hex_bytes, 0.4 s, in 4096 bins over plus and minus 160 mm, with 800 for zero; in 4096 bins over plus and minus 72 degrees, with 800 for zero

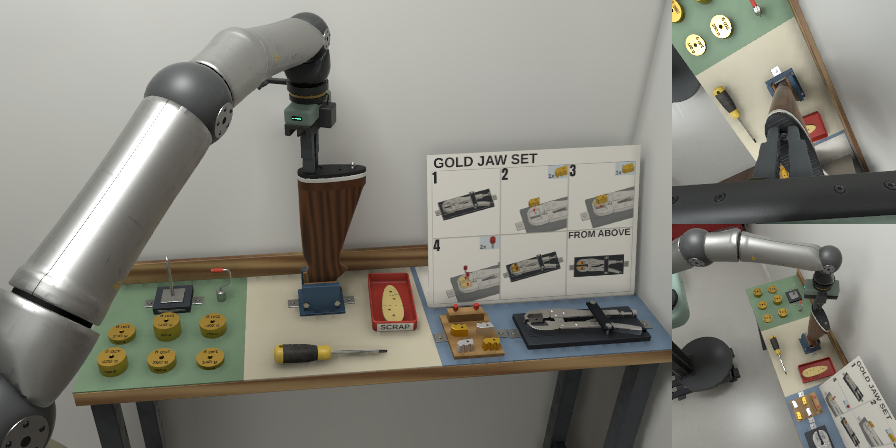R -50 512 1072, 0 100 0, 30 0 95, 8. Camera 821, -1 51 86, 100 1 0

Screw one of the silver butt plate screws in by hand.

8007FB8038017FCD94FFF
